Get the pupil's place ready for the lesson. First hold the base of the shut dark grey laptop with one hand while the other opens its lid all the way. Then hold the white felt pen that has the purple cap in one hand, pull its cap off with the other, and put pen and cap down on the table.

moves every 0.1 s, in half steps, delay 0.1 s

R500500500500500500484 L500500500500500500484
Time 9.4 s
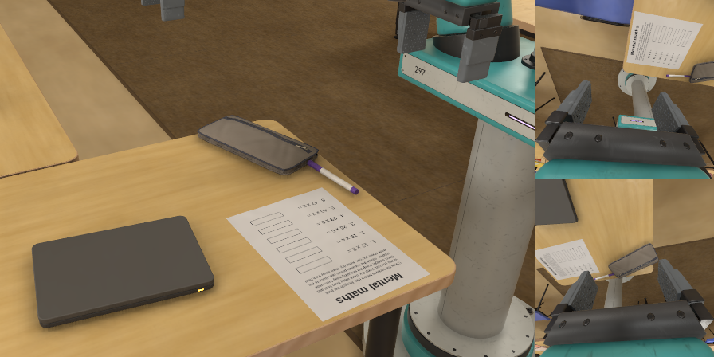C532 R455580516500600500451500587094 L552565423499600501452499588094

R507516485502490502500 L482518499506500503500
R517540458501476506473 L452548498512498510470
R522558443503468507500 L434568497518496513500
R524560441503468507475 L432568497520496514473
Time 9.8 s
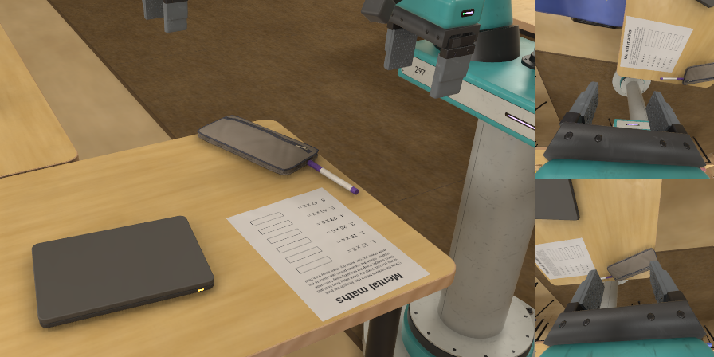C532 R458586510498600501441498581067 L545572423495600507451491587070

R524560439503466509500 L428570496520498515500
R524560441503466509477 L430570496520498515500
R524560439503466509500 L430570496520496515500
R524560439501466508478 L430568496520496515500
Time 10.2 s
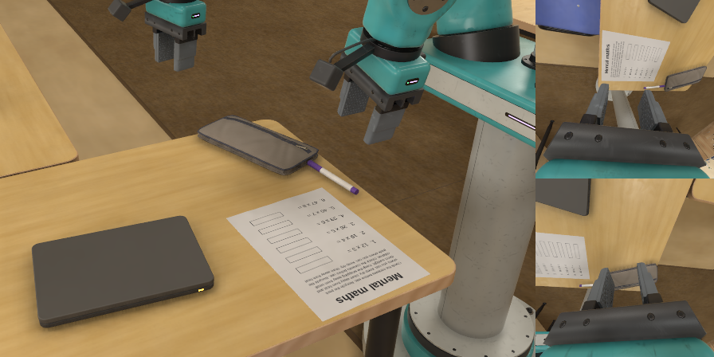C532 R463601495490600502421491560031 L528589422482596524451471582048

R524560439501466508500 L428568496520498515500
R524560439503464509478 L430570496520498514500
R524560439503464509500 L430570496520496514500
R524560441503466507500 L430568496520496515500
